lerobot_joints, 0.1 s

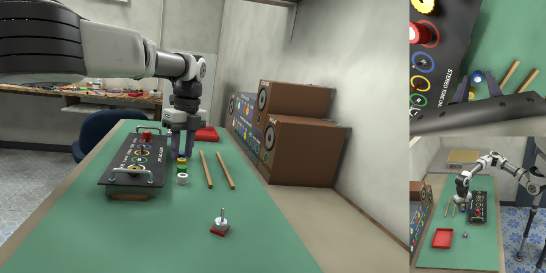R joints 53 103 -89 107 -78 87 -63, 720 6 35, 0 -1 -100, 89 45 0, 35. Torso joints 571. Base. Camera 579 -616 272, 29 92 -27, 95 -27 12
{"j1.pos": 53.3, "j2.pos": 102.6, "j3.pos": -89.3, "j4.pos": 106.9, "j5.pos": -77.8, "j6.pos": 87.3, "j7.pos": -63.4, "grip.pos": 32, "t1.pos": 570.9, "forward.pos": 0.0, "left.pos": 0.0, "turn_left.pos": 0.0}

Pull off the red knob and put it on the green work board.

{"j1.pos": 53.4, "j2.pos": 103.7, "j3.pos": -87.8, "j4.pos": 106.4, "j5.pos": -76.3, "j6.pos": 88.5, "j7.pos": -63.7, "grip.pos": 32, "t1.pos": 570.9, "forward.pos": -0.2, "left.pos": 0.0, "turn_left.pos": 0.0}
